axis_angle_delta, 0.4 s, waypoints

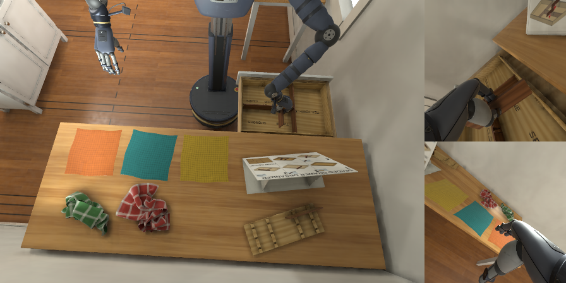R 416 -447 497, 0 0 -100, 100 0 0, 96, tips 15 -12 123, 21 106 124, 4 106 125, -13 107 122, -28 104 102. L 460 376 163, -1 6 -100, -6 -100 -6, 0, tips 14 -37 123, 21 -52 125, 7 -51 125, -10 -43 56, -22 -42 51. Base. Camera 993 -27 1202, -30 0 -95, -4 100 1

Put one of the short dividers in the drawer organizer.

right position: 0.0 0.0 0.0; rotation: 0.23 -0.97 -0.10 0.1; thumb: 0.0 0.0 0.0
left position: 0.0 0.0 -3.0; rotation: -0.30 -0.75 -0.59 0.2; thumb: 0.2 -3.2 -1.6; index: -0.1 1.6 -0.8; middle: -0.3 2.1 -1.4; ring: 0.0 0.0 0.0; little: 0.0 0.0 0.0
base: 0.0 0.0 0.0
